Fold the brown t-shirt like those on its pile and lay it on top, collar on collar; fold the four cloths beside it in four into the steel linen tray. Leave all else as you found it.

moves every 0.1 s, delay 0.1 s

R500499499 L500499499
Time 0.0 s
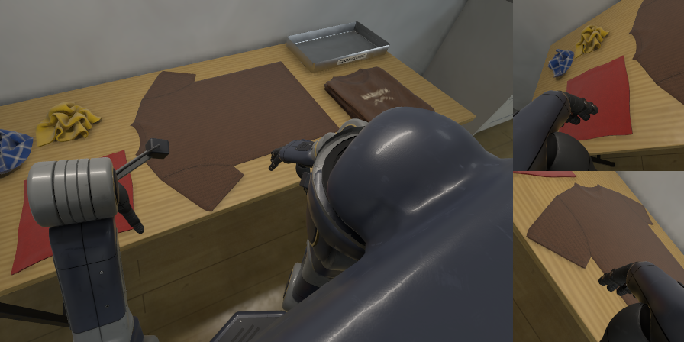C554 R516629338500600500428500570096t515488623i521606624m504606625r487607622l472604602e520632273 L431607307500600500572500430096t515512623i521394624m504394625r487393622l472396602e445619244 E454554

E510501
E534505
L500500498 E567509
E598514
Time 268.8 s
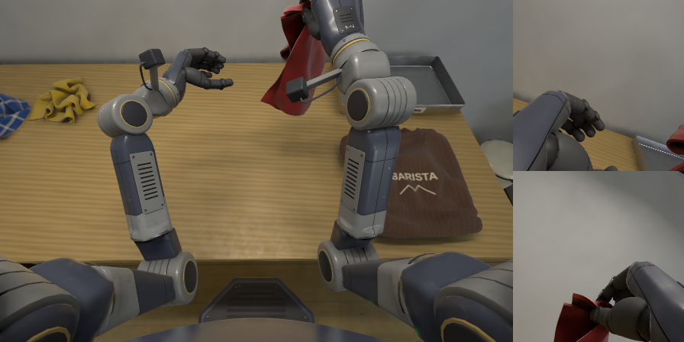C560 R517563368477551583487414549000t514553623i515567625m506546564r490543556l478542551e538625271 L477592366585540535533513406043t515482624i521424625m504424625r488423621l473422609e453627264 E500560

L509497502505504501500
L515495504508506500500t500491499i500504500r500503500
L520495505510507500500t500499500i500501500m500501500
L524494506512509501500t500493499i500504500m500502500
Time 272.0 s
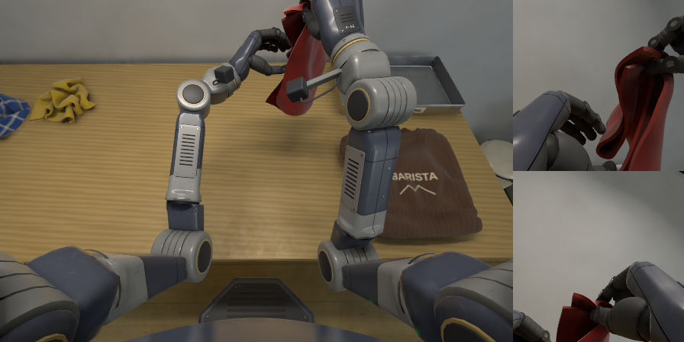C560 R517563368477551583487414549000t514553623i515567625m506546564r490543556l478542551e538625271 L514590376593530520501554416034t515477624i521429625m504428625r488428621l472426609e460622274 E500560

L508495496
L505495496
L502496497
hold
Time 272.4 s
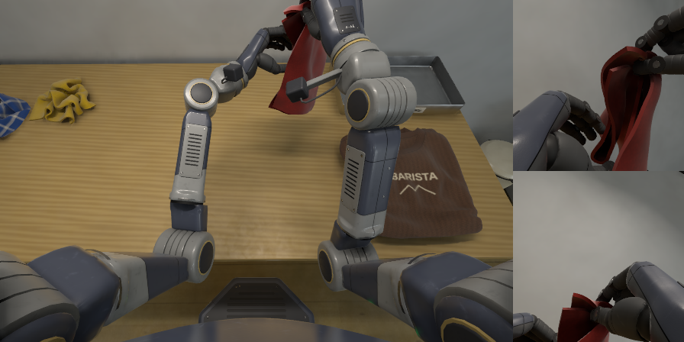C560 R517563368477551583487414549000t514553623i515567625m506546564r490543556l478542551e538625271 L517588375593530520501554416034t515477624i521429625m504428625r488428621l472426609e461622274 E500560

hold
hold
Lt500496500i500504500m500505500r500505500l500505500
hold
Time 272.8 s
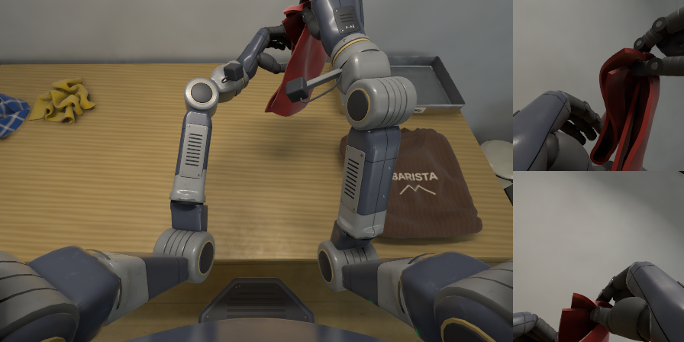C560 R517563368477551583487414549000t514553623i515567625m506546564r490543556l478542551e538625271 L517588375593530520501554416032t515477624i521429625m504429625r488429622l472427609e461622274 E500560

Li500504500m500505500r500505500l500505500
Lt500497500i500505500m500505500r500505500l500505500
Lm500505500r500505500l500505500
Lt500497500i500505500m500505500r500505500l500505500
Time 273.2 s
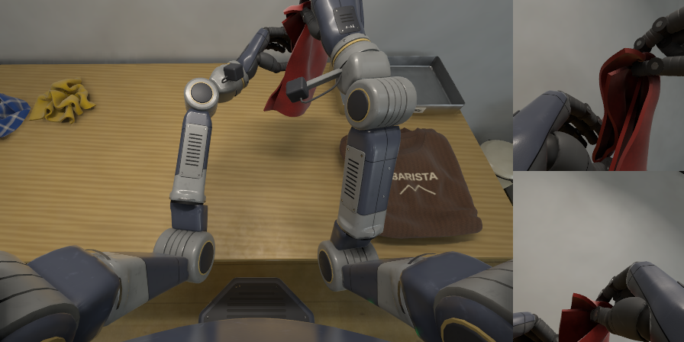C560 R517563368477551583487414549000t514553623i515567625m506546564r490543556l478542551e538625271 L517588375593530520501554416022t515472624i521435625m504436625r488436622l472434609e461622274 E500560

Lt500497500i500505500m500505500r500505500l500505500
Lt500497500i500505500m500505500r500505500l500505500
Lt500497500i500505500m500505500r500505500l500505500
Lt500496500i500505500m500505500r500505500l500505500
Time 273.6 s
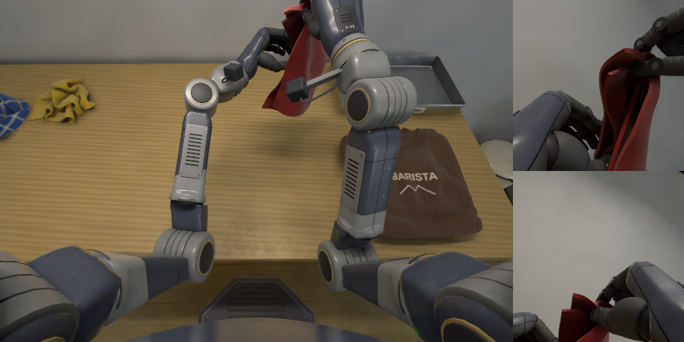C560 R517563368477551583487414549000t514553623i515567625m506546564r490543556l478542551e538625271 L517588375593530520501554416013t515469624i521441625m504442625r488442622l472440609e461622274 E500560

Lt500496500i500505500m500505500r500505500l500505500
Lt500496500i500505500m500505500r500505500l500505500
Lt500496500i500506500m500505500r500505500l501505500
Lt500495500i500506499m500505500r500505500l501505500
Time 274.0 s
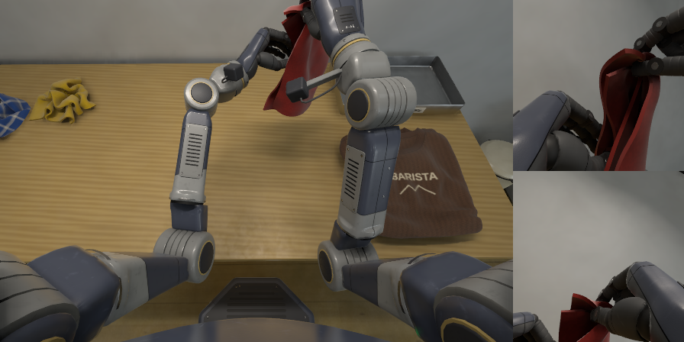C560 R517563368477551583487414549000t514553623i515567625m506546564r490543556l478542551e538625271 L517588375593530520501554416005t515467625i521446626m504448626r488448622l472446609e461622274 E500560

Lt500494500i500507499m500506500r500505500l500505500
Lt500492499i500506498m500505499
Lt501487496i499508497m500505497l500502500
Lt503471488i498517493m501509494
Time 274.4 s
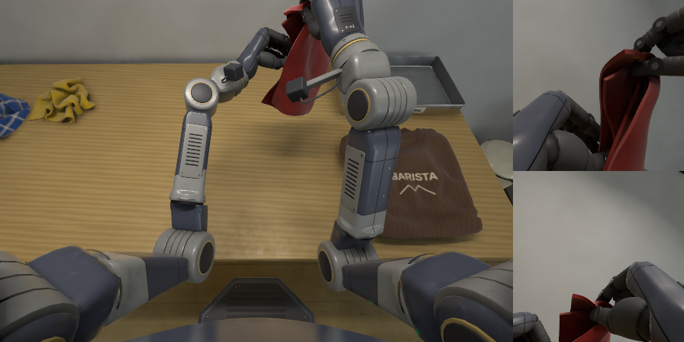C560 R517563368477551583487414549000t514553623i515567625m506546564r490543556l478542551e538625271 L517588375593530520501554416002t515466626i522448626m504450627r488453622l472451609e461622274 E500560

Lt505459480i497524489m501512493
Lt506458478i498525488m501513493
hold
hold
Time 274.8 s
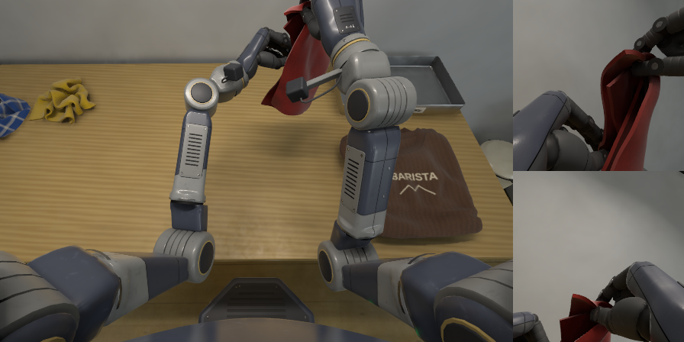C560 R517563368477551583487414549000t514553623i515567625m506546564r490543556l478542551e538625271 L517588375593530520501554416000t516464625i521449626m507450626r488453622l472451609e461622274 E500560

hold
hold
hold
hold
